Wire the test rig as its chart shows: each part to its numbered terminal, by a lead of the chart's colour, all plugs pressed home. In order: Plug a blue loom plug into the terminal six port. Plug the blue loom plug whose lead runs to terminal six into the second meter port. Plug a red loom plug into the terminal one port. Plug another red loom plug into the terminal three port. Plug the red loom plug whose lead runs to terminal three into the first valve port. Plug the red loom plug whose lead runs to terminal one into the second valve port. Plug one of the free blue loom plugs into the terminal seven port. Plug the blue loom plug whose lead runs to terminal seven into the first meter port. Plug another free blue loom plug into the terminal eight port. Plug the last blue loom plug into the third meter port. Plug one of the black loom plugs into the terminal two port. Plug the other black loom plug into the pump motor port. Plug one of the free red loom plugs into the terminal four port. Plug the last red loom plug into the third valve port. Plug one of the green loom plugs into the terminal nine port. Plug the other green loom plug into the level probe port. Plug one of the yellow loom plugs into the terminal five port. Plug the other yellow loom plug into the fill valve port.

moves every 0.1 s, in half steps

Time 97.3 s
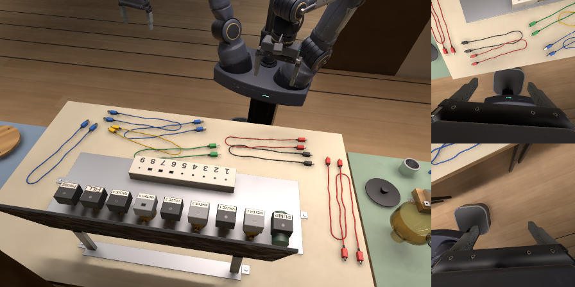C549 R423637529500600500409500541110e489572569 L550634439500600500409500541110e612572487

R501498501 L501498501
B502498502
B508492506
L501500501 B517483513
B527475519
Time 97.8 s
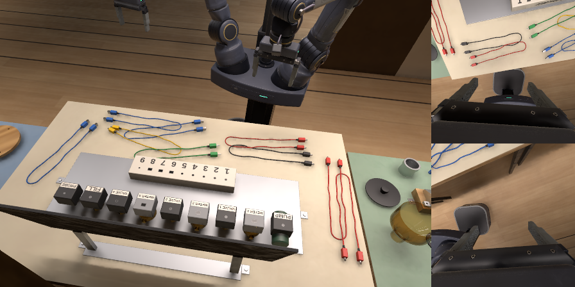C549 R418636523500600500408500539110e485572566 L547634437500600500408500539110e609572486

B535468525
B541462530
B546457534
B549454536
B551453538
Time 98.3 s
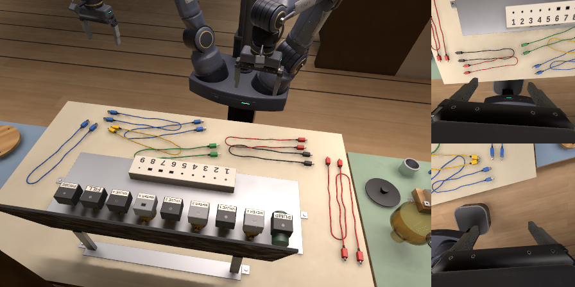C549 R393637493500600500404500528110e457572545 L531634422500600500404500528110e589572479

B550454537
B549455536
B544458533
B538464529
B532469524
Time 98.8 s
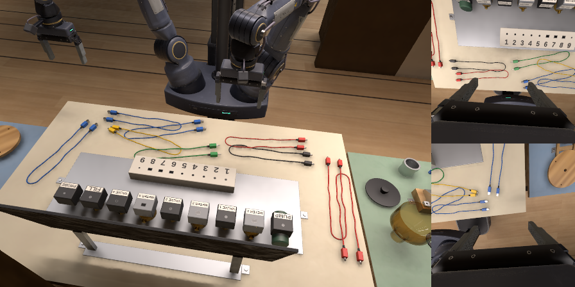C549 R374637463500600500402500518110e429572518 L519634408501600500402501517110e568571469

B525476518
B516484512
hold
hold
hold
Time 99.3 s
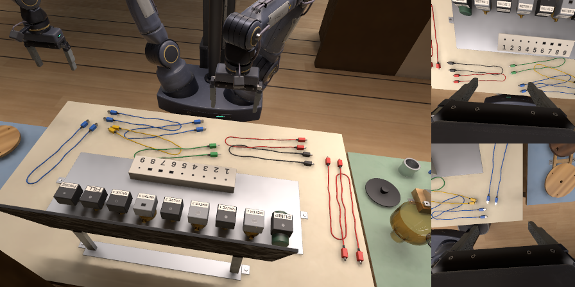C549 R368636453500600500401500514110e421571510 L516634403500600500401500514110e562571466

hold
R499502499
hold
hold
hold
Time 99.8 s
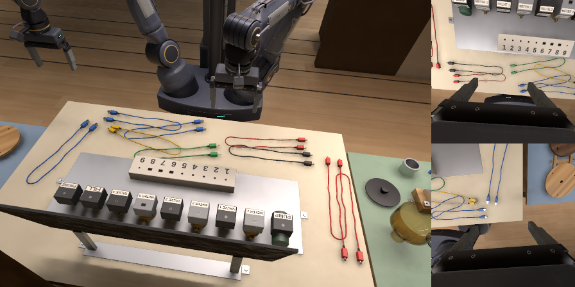C549 R368637452500600500401500514110e421572510 L515634402500600500401500514110e562572465

hold
R507512499507502499480 L518500502
R513532493514506498460 L538502500
R523560487526510495500 L571508497
R530584480537514493460 L598514496
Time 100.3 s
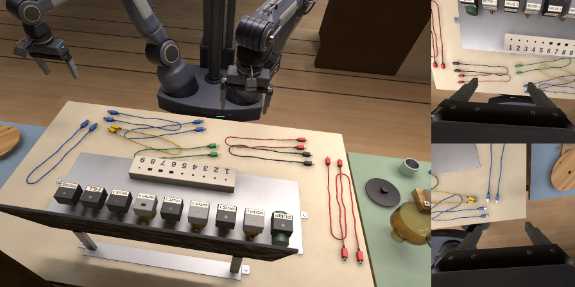C549 R371646450503599513402501519089e417573505 L525635402500600500401500514110e565571468

R539604474547516489460 L622518495
R543618470553518486460 L635522497
R546620468553518486464 L629524497
R548618466551518485500 L613520498500502500500
R548608466544516486500 L584514498
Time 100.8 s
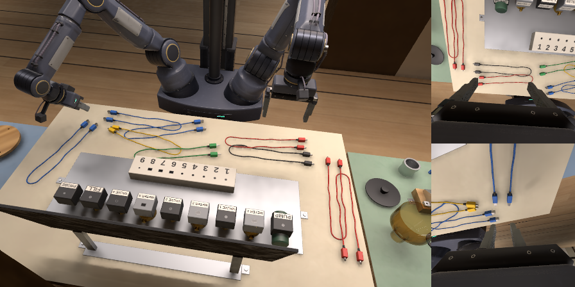C549 R382676442520582554406500535031e402588475 L556641400500600500401500515110e573572476

R545588469534514487500 L554510499
R535560476523510489500 L528504501
R522532485511506495500
R513514493
R509506497501500499500
